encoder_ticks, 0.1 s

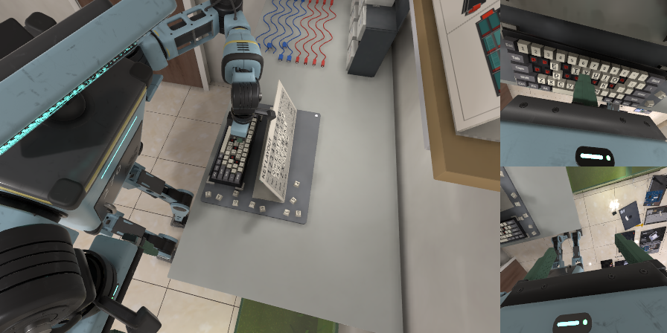R joints 19 136 37 119 141 -85 46, 345 -262 334, 0 0 -100, 0 -100 0, 110. L joints 121 57 -103 128 93 -83 72, 371 235 53, -11 0 -99, 3 -100 0, 0. Torso joints 413. Base. Camera 530 -233 770, -12 46 -88, 97 24 -1
2268,3597,2464,3407,3656,1075,2569,110,3425,2695,879,3509,3104,1099,2870,0,413,0,0,2048

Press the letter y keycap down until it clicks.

2268,3598,2465,3407,3657,1075,2570,110,3461,2754,866,3531,3103,1102,2932,26,413,0,0,2048
